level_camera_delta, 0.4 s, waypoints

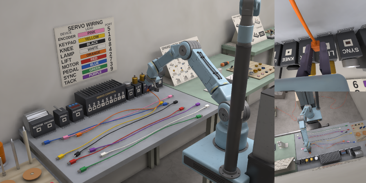R 34 830 1859, -28 90 33, -76 1 -65, 16. Base. Camera 1705, -1 41 91, 100 3 0

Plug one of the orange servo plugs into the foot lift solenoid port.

R474522503500500500484 B500500500
